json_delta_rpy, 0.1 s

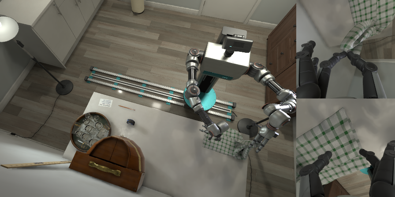R 661 71 845, 9 2 -100, -42 -90 -6, 67, tips 0 -43 145, 23 99 133, 0 41 147, -23 102 129. L 690 282 1141, 42 0 -91, -82 43 -38, 0, tips 0 12 146, 23 -78 145, 0 -4 148, -23 -78 145. Base. Camera 1069 -324 2272, -37 -15 -92, -31 95 -3

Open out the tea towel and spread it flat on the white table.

{"right": {"position": {"x": -3.2, "y": 0.6, "z": -1.3}, "rotation": {"roll": 0.0, "pitch": 0.9, "yaw": -3.8}, "grip": 0.54}}
